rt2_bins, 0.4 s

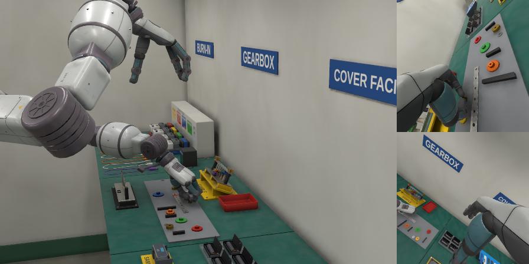R 630 -289 540, 0 0 -100, 100 0 0, 119, tips 21 -14 152, 30 130 154, 6 130 155. L 833 62 16, 36 9 -93, -45 89 -9, 0, tips 24 -43 134, 27 -68 137, 9 -54 93. Base. Camera 266 -1655 691, 32 92 -22, 94 -34 -2

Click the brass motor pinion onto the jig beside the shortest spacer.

0 128 128 128 128 128 128 0 128 128 128 128 128 128 128 128 128 128 128 130 128 128 128 255 128 124 127 129 131 127 128 127 123 128 128 128
